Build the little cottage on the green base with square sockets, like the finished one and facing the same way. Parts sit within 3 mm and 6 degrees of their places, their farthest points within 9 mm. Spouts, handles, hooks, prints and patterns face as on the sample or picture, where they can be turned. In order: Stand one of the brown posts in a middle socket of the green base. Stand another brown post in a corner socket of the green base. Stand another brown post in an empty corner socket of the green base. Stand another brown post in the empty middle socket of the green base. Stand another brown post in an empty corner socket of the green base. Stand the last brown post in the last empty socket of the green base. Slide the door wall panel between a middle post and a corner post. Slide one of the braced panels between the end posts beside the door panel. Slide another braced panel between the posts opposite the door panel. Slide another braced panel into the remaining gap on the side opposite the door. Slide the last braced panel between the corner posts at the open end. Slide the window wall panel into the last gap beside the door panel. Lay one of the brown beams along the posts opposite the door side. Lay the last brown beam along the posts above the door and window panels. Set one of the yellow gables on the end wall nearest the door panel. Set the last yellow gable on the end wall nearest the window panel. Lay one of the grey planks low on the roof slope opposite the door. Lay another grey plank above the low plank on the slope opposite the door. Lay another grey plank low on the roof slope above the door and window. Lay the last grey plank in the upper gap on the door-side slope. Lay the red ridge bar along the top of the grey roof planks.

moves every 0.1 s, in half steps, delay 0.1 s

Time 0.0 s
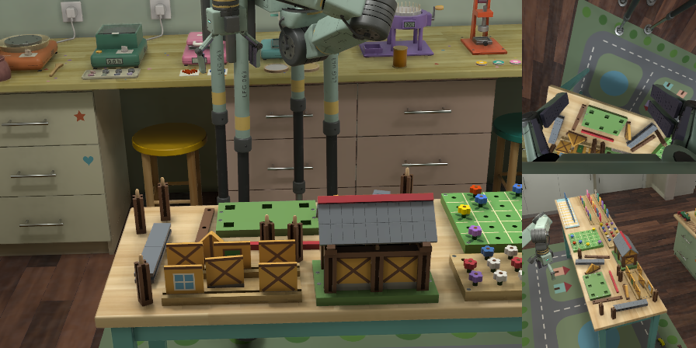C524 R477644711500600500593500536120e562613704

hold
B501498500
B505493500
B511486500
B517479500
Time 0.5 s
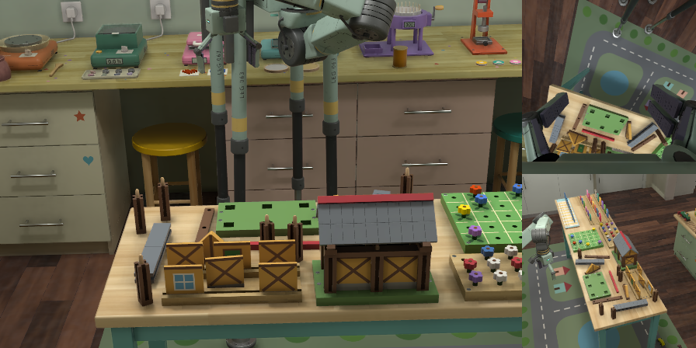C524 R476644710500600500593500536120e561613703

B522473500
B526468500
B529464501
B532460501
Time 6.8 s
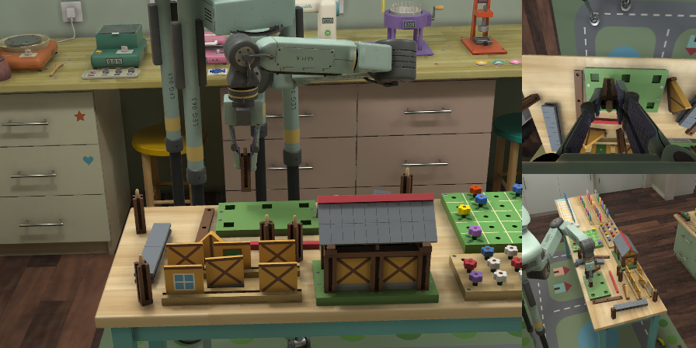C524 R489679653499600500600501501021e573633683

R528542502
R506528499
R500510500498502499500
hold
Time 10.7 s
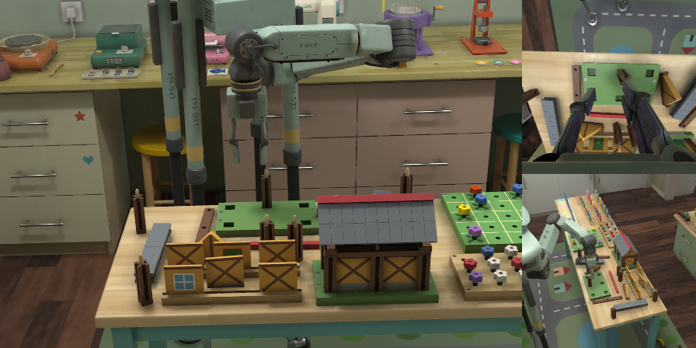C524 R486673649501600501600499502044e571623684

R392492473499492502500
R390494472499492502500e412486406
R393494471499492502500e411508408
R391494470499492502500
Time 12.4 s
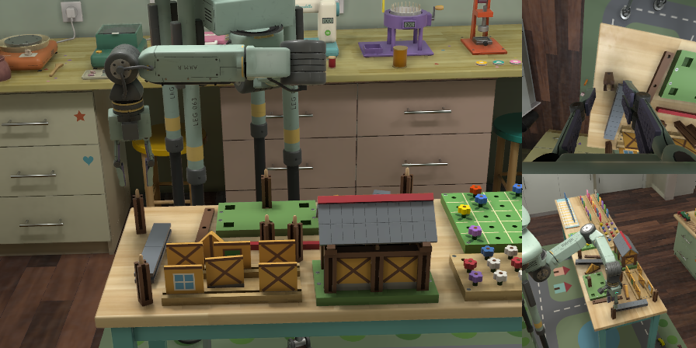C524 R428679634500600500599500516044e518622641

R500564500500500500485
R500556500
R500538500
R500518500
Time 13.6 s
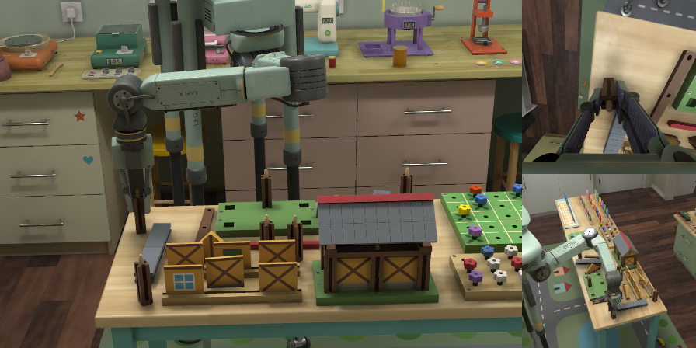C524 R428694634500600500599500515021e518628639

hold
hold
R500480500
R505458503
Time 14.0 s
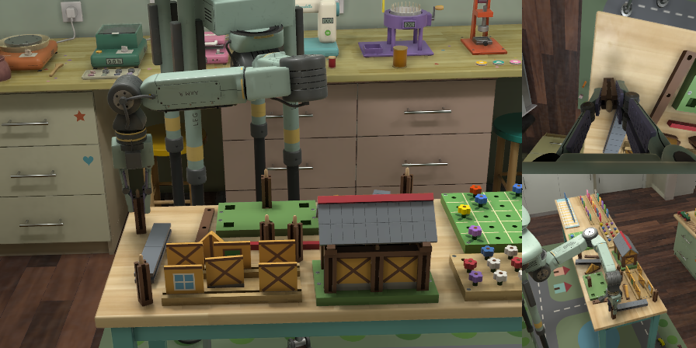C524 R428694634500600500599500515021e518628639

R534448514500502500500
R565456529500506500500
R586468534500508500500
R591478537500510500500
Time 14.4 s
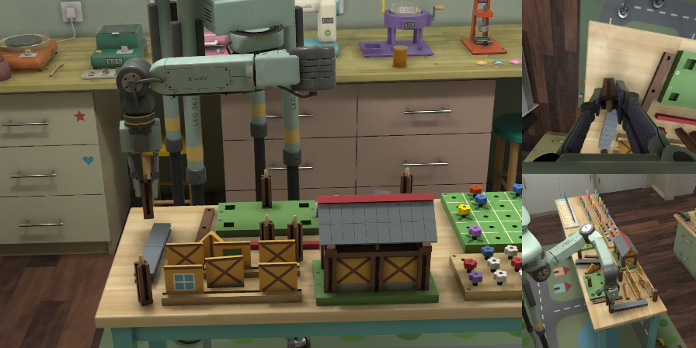C524 R435685637500600500599500514021e526624643

R594482540501510498500
R596484541501510498500
R597486539501510498500
R594490540503510500500
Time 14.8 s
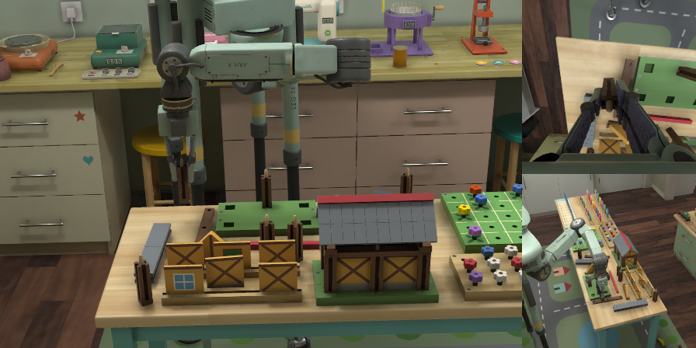C524 R455680645500600499600500506021e545624653

R593504538503508500500
R583522534501508498500
R554536521
R520538509
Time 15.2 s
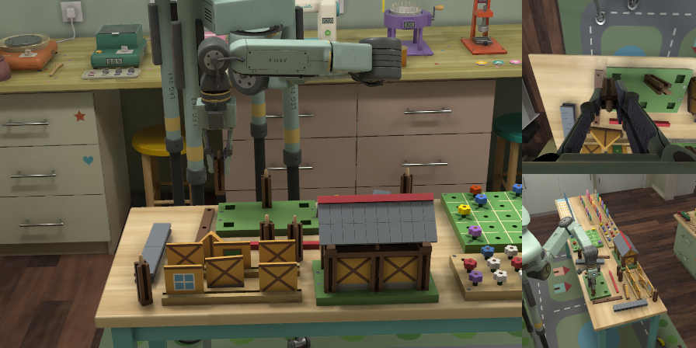C524 R474681652499600499600501500021e563629668

R505526503
R502510501
hold
hold
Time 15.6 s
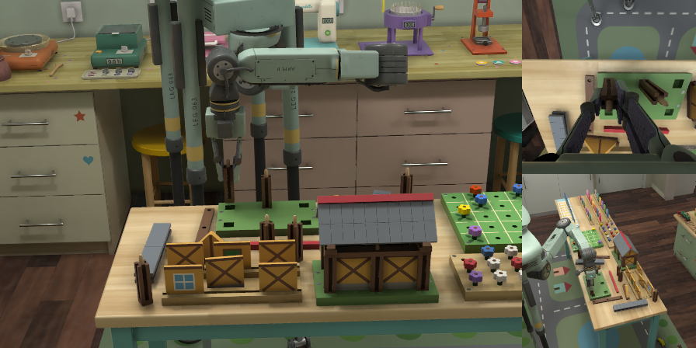C524 R477687654500600500600500499021e565632670

R499504492
R498510486
R498514489501500498500
R500514497
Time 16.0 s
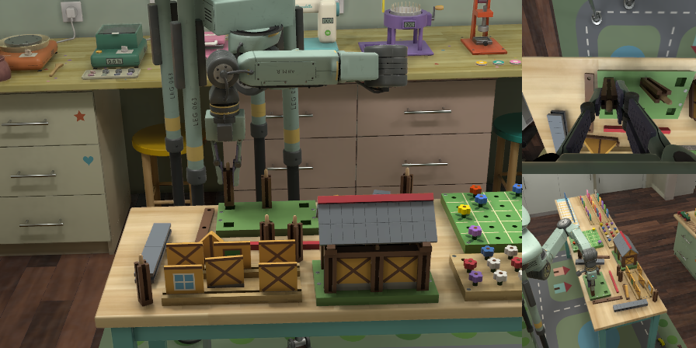C524 R477688652500600500600500500021e565633670

R500518500
R500522500
R500522500
R500522500
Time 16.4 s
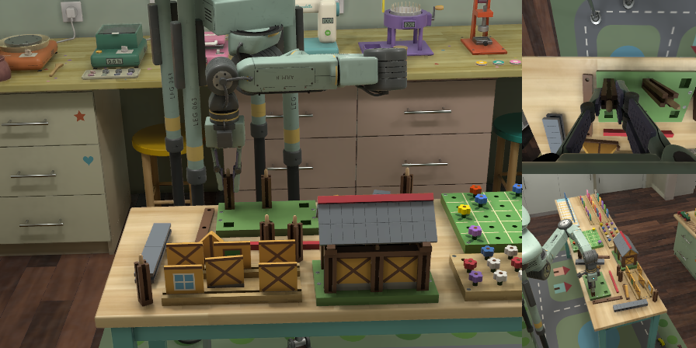C524 R477691652501600500600499499021e565634669

R500518500
hold
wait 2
R498504499
R498500499500500500515
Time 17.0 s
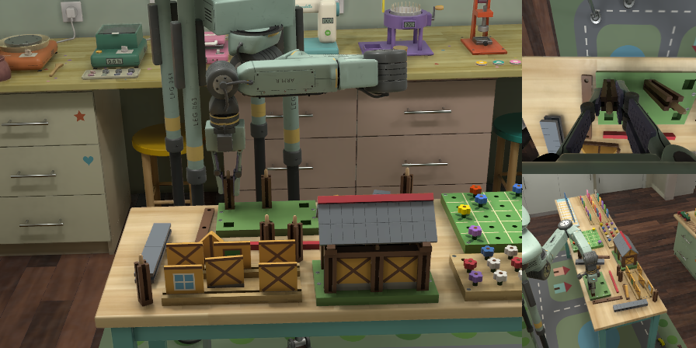C524 R477693652501600500600499500021e565635669

hold
hold
hold
hold
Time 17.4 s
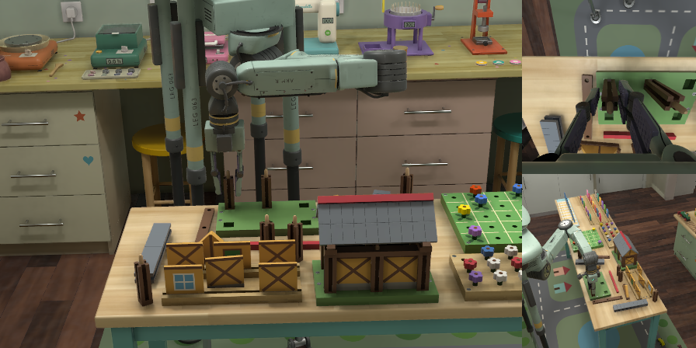C524 R476693652501600500600499499035e564635668

hold
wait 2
R500480500
R500460500
R500448500
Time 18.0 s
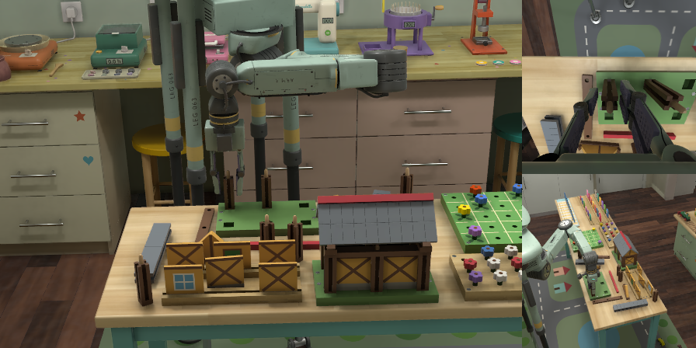C524 R476692652501600500600499499036e564635669

R500444500
R498438499
R496436492500498500508
R488450472500492500500
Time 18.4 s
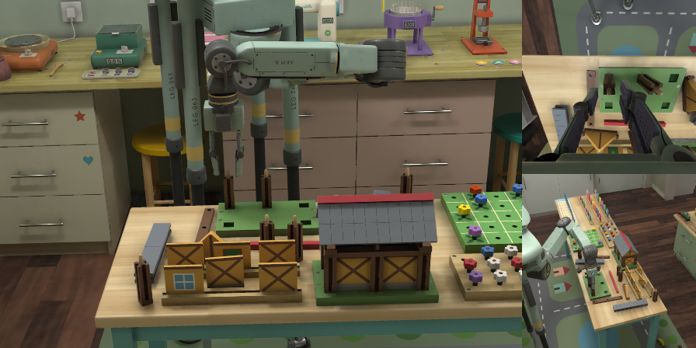C524 R476680651501600500600499500036e564629669

R480470452500482500500
R480488452500472500500
R483494461500464500500
R484496460500460500500
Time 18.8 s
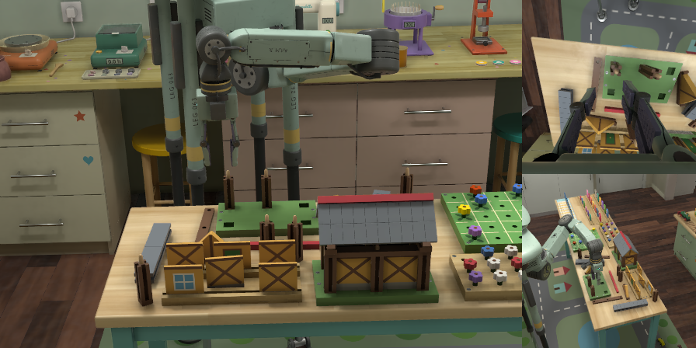C524 R473672644501600500599499512044e559624666

R482498453500460500500
R478500445500460500500
R477498442499462502500
R475496441497462500500
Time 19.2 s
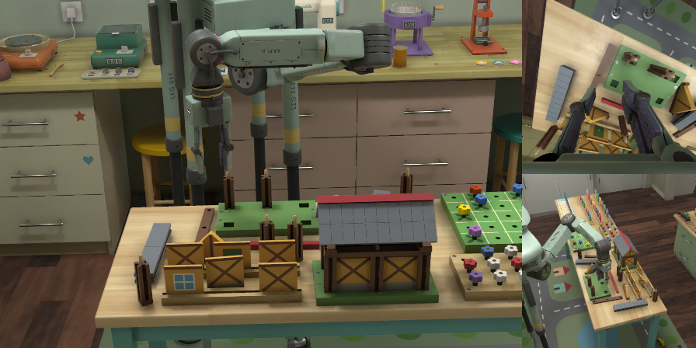C524 R469672634501600501592499540044e553619662

R477498439497460500500
R475498441500460500500
R475498441500460500500
R475498441497460500500
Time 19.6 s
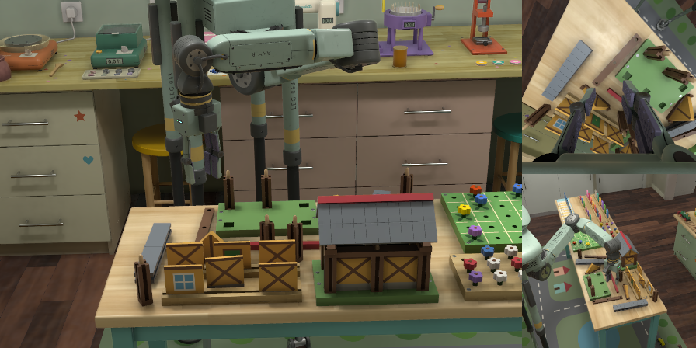C524 R464671622501600501576499564044e546617657

R477498439497460500500
R475498441499460502500e463516469
R474498440500460500500e461526465
R475500441498462499500
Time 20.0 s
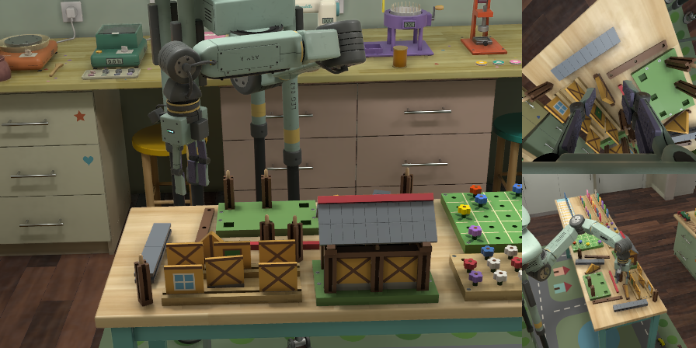C524 R458671609500600501554499584044e537616651

R477498442498462499500
R477498439497460500500
R477498439497460500500
R475498441497460500500
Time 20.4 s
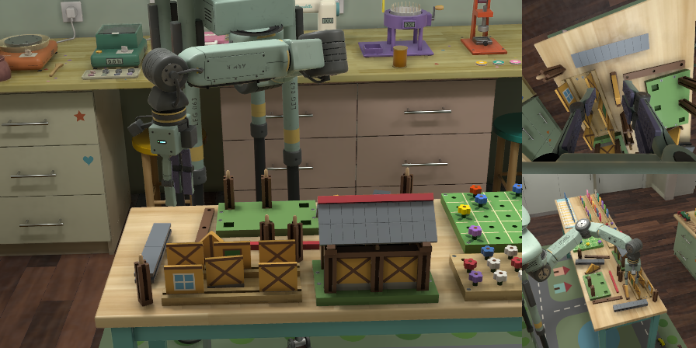C524 R453670596501600501528499596044e528618645

R475498441499460502500
R475498441499460502500
R477500442498460499500
R478498445498460499500
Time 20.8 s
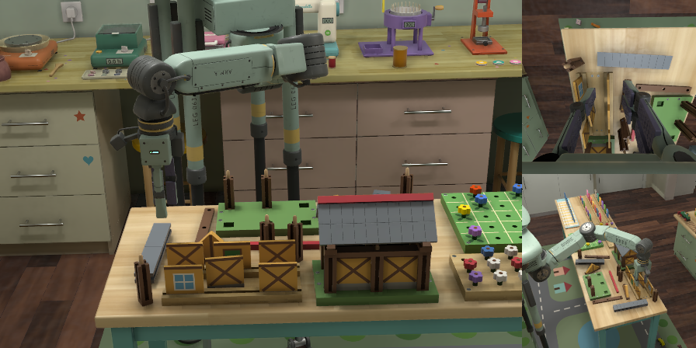C524 R448670584500600501499499600044e517619641

R480500452498462499500
R485500462497462500500
R486504468497462500500
R484512460500468500500
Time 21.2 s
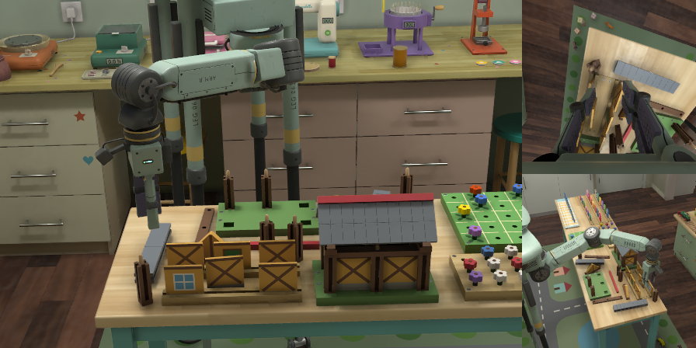C524 R444670574500600501470499595044e505620639

R480522452500478500500
R482534460
R490542476497496500500
R496530488
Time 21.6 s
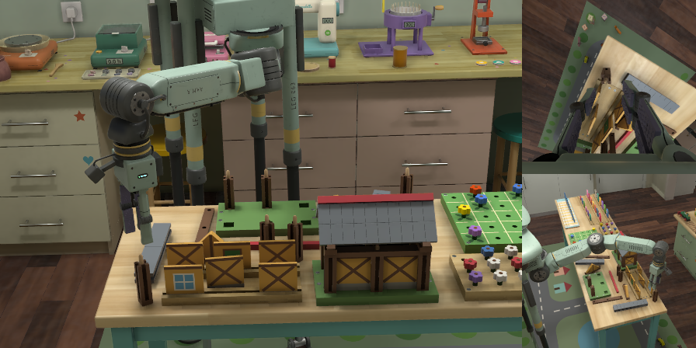C524 R440674565500600501454499589044e493625637

hold
hold
hold
R499518502
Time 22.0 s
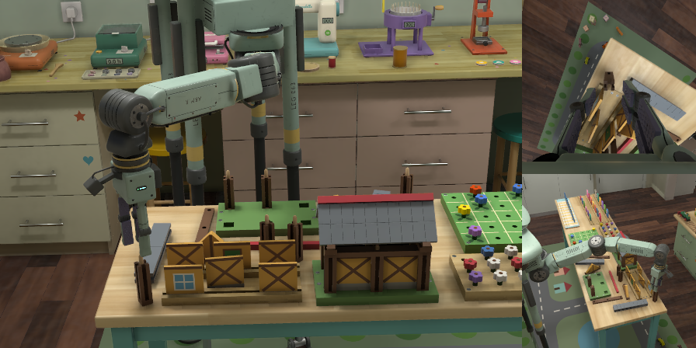C524 R439678564500600500454500589044e493627636

R499540502501498498500
R500558500
R498564499500498500485
R499552502
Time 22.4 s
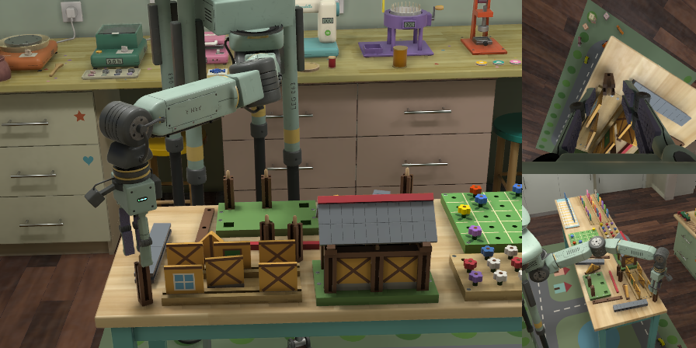C524 R439685564500600501453500588044e494630635

R499538502
R500518500
hold
hold
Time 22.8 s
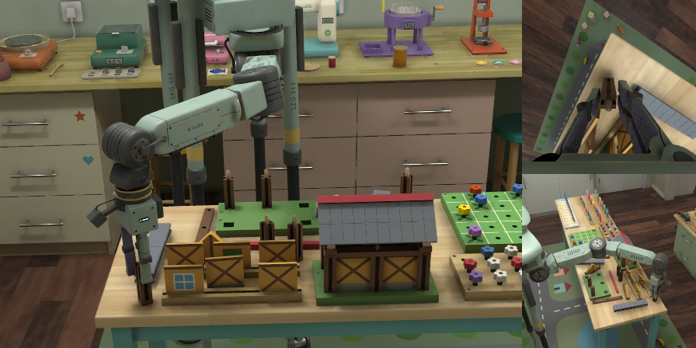C524 R439693564500600500452500588029e495633635

R501500498500500500480
hold
R500500500
hold
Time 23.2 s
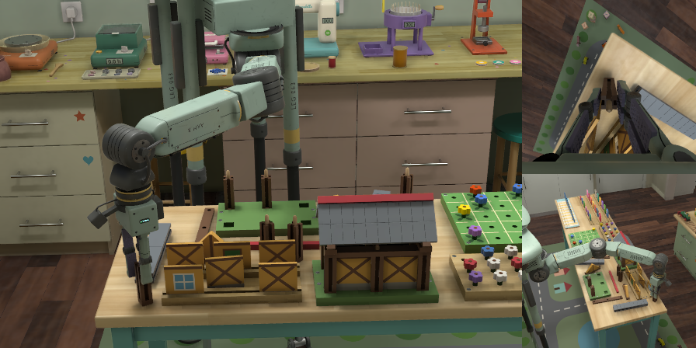C524 R439694564500600500452500588022e495634635

hold
hold
hold
hold
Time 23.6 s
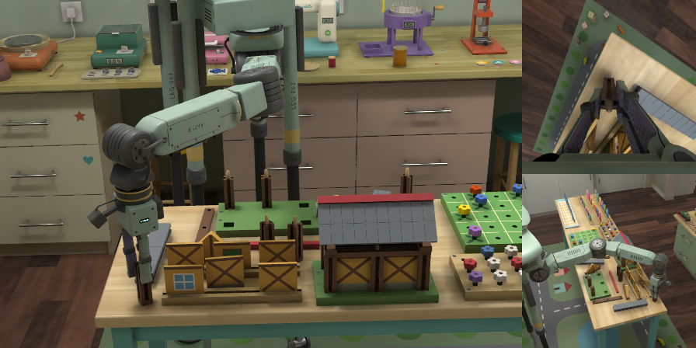C524 R439694564500600500452500588021e495634635

R500476500
R500450500
R502418504
R505404511500502500500
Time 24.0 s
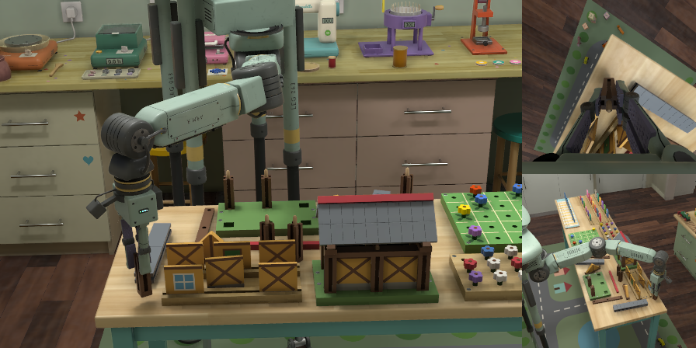C524 R439687564500600500452500588021e495631635

R518410537500506500500
R534436566500510500500
R548464585500516500500
R551484595503524500500
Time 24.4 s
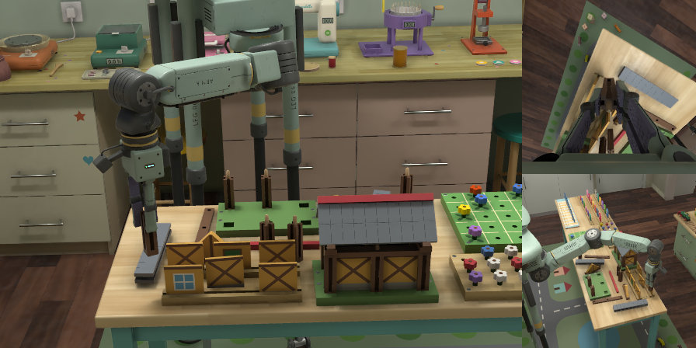C524 R444670573500600499457501590021e503621638

R552498600503526500500
R551504602503524500500
R554506604503522500500e596500541
R552506600504522501500e590522536
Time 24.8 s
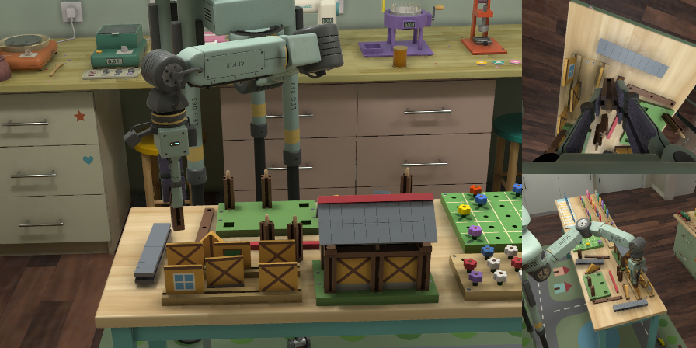C524 R455669594501600498474502596021e526615646

R552508600504522501500
R551508597503522500500
R550510596503526500500
R548520592503528500500
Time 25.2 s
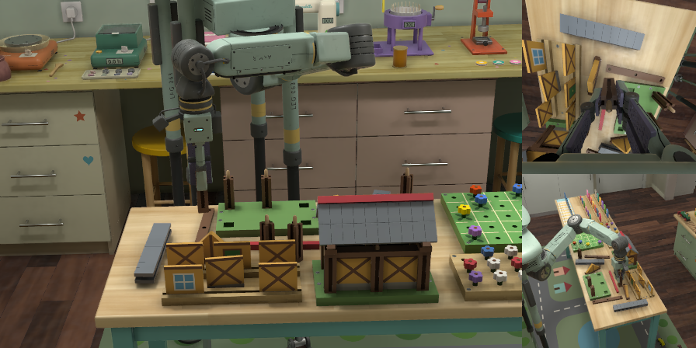C524 R466671614500600499489501599021e544618655

R541544580503520500500
R531564563
R518566540502502501500
R508554516
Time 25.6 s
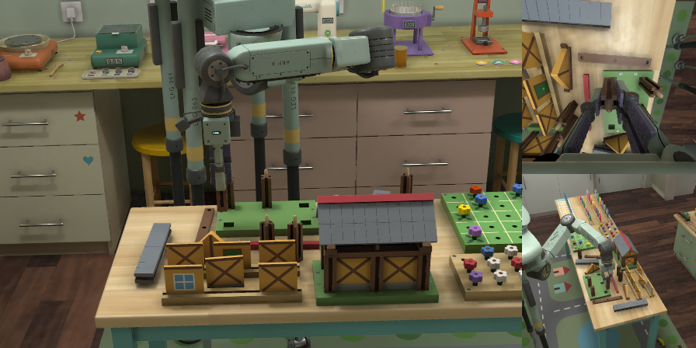C524 R474681630501600500501500600021e557622664

R502530504
hold
hold
hold
R506506499500498500500
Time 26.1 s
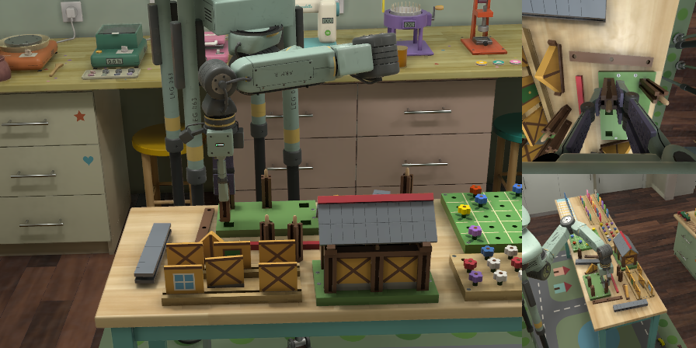C524 R475686631500600500501500600021e559625665

R510512500
R507514500
R502514501
R500518500
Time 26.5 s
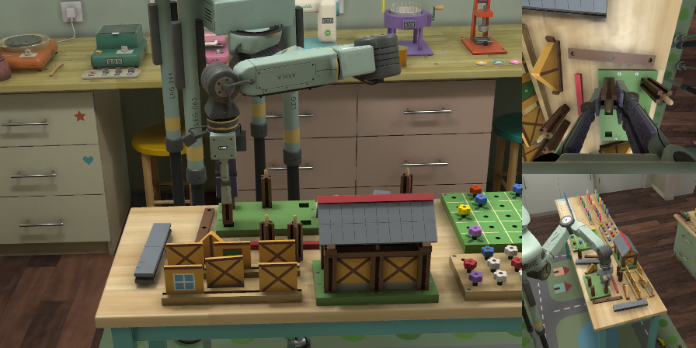C524 R476688631500600500500500600021e560626666

R500522500
R500522500
R500524500
R500520500
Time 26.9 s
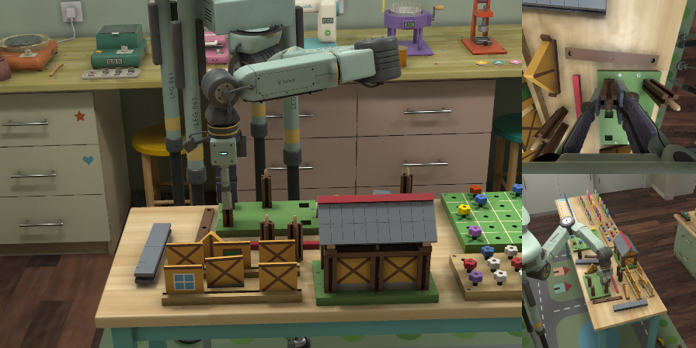C524 R476691631500600500500500600021e560628665

hold
hold
R500504500
R500500500501498498515
hold
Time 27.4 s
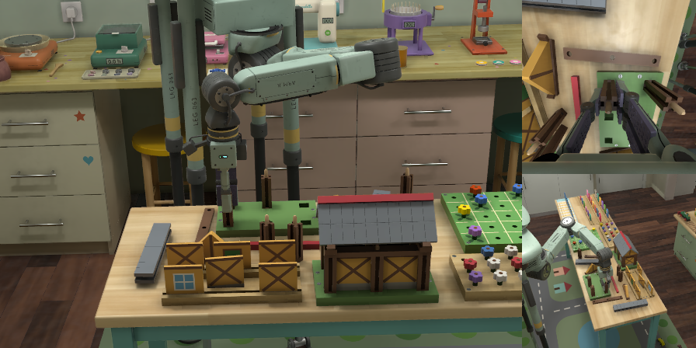C524 R476693631500600500500500600021e560628665

R500500500500500500500
hold
hold
hold
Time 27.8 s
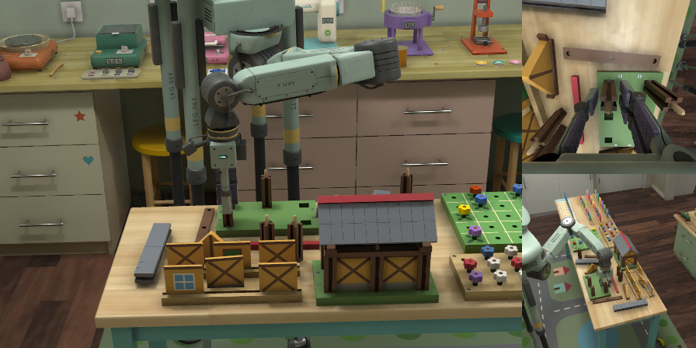C524 R476693631501600500500500600036e560628665

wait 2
R500480500
R500462500
R500448500
R500448500
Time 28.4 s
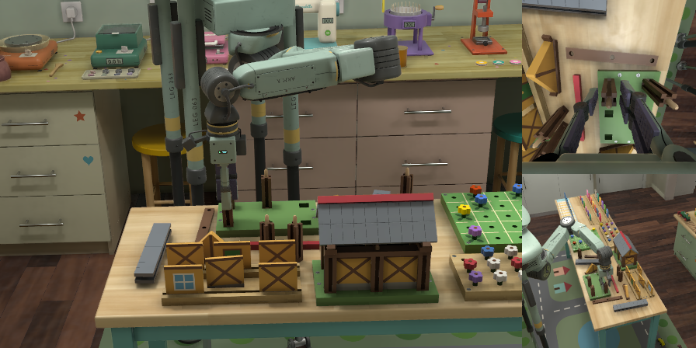C524 R476689631500600500500500600036e560626665

R501442498
R503440495500498500508
R515448479500492500500
R527464458502482501500
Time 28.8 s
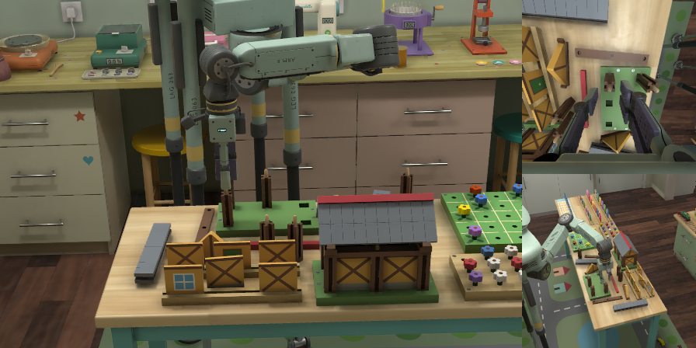C524 R477677630500600499499501600037e559621667

R536478445502472501500
R540488443501466498500
R544492438500462497500
R546494435498462499500
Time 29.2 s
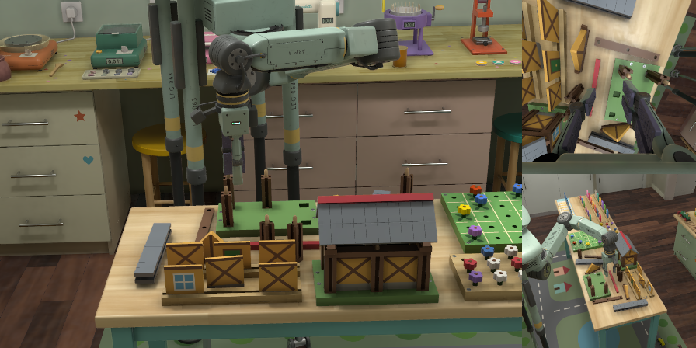C524 R483671620500600501481499598044e559619668

R544498438500462500500
R538502446500462500500
R533510450498468499500
R532520451498476499500
